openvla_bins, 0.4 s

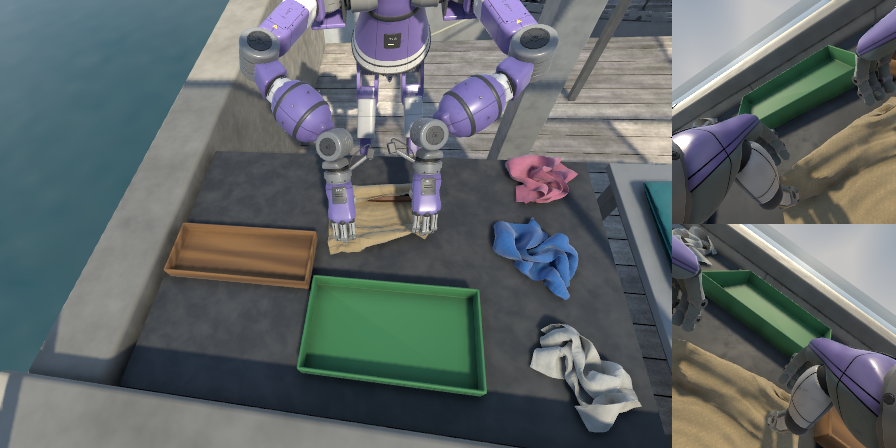R 39 7 919, 16 53 83, -3 85 -53, 40, tips 15 19 124, 21 74 125, 4 74 125, -13 74 122. L 204 -10 904, 5 53 84, -1 -84 54, 39, tips 14 -20 124, 21 -74 126, 4 -74 125, -13 -74 122. Base. Camera 1647, -11 -52 -85

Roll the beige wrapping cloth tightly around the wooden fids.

130 148 148 116 128 129 106 128 128 128 128 128 128 128 128 128 128 128 128 130 147 147 115 129 130 103 128 128 128 128 128 128 128 128 128 128 128 128 128 128 128
